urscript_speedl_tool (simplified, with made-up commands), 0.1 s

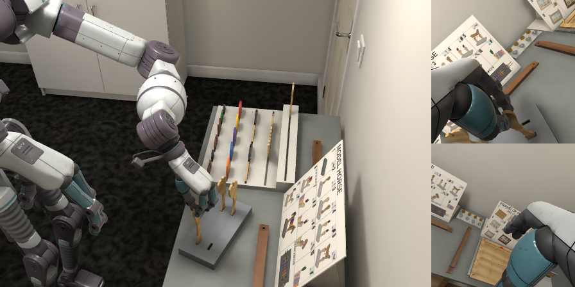R -279 620 551, 1 100 0, 95 0 -30, 119, tips 21 -14 152, 30 130 154, 6 130 155. L -68 987 880, 2 100 0, -87 2 49, 0, tips 21 -47 153, 34 -66 154, 7 -67 154. Base. Camera 1152, -1 65 76, 100 2 0

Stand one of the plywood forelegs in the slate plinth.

right: speedl(in_tool([0.000, 0.000, 0.000, 0.00, 0.00, 0.00]), a=5)
right: rq_move(0)
right: set_thumb([0.000, 0.000, 0.000])
right: set_index([0.000, 0.000, 0.000])
right: set_middle([0.000, 0.000, 0.000])
left: speedl(in_tool([-0.003, -0.002, 0.018, 0.00, 0.00, 0.00]), a=5)
left: rq_move(255)
left: set_thumb([0.000, 0.000, 0.000])
left: set_index([0.000, 0.000, 0.000])
left: set_middle([0.000, 0.000, 0.000])
set_base([0.000, 0.000, 0.00])
